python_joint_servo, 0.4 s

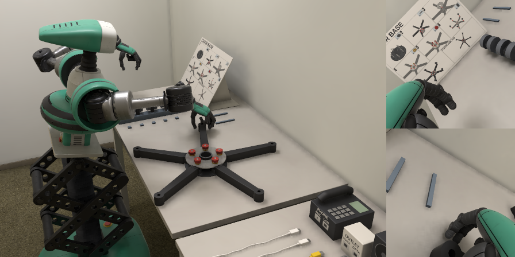R joints 108 22 -108 101 54 -79 106, 556 -20 26, 0 2 -100, 95 -32 0, 52, tips 15 13 124, 24 80 125, 7 80 125, -10 40 66, -21 39 60. L joints 110 123 -79 123 105 -70 -14, 352 468 188, 0 0 -100, -97 25 0, 52, tips 15 -13 124, 24 -81 126, 6 -80 125, -10 -40 66, -21 -39 60. Torso joints 169. Base. Camera -121 -1693 954, 31 83 -46, 93 -37 -3
right.servo_j([1.885, 0.386, -1.888, 1.754, 0.950, -1.383, 1.847])
right.gripper.move(0.052)
right.move_thumb(0.015, 0.013, 0.124)
right.move_index(0.024, 0.080, 0.125)
right.move_middle(0.007, 0.080, 0.125)
right.move_ring(-0.010, 0.040, 0.066)
right.move_little(-0.021, 0.039, 0.060)
left.servo_j([1.922, 2.143, -1.380, 2.147, 1.827, -1.228, -0.246])
left.gripper.move(0.052)
left.move_thumb(0.015, -0.013, 0.124)
left.move_index(0.024, -0.081, 0.126)
left.move_middle(0.006, -0.080, 0.125)
left.move_ring(-0.010, -0.040, 0.066)
left.move_little(-0.021, -0.039, 0.060)
torso.move(0.169)
base.move(0.000, 0.000, 0.000)

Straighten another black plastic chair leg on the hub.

right.servo_j([1.881, 0.386, -1.890, 1.752, 0.946, -1.380, 1.848])
right.gripper.move(0.033)
right.move_thumb(0.015, 0.024, 0.124)
right.move_index(0.024, 0.069, 0.125)
right.move_middle(0.007, 0.069, 0.125)
right.move_ring(-0.010, 0.040, 0.065)
right.move_little(-0.021, 0.039, 0.059)
